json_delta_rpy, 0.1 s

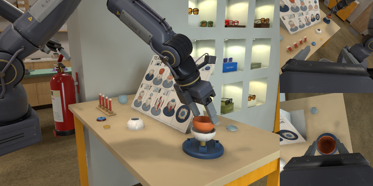R 444 -616 888, 44 -19 -88, -40 -92 0, 65. L 370 31 1071, 1 -82 -57, -92 -23 31, 110. Base. Camera -157 -869 1103, 75 63 -22, 63 -77 -3

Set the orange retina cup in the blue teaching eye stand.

{"right": {"position": {"x": -0.5, "y": 0.8, "z": -7.4}, "grip": 0.55}}
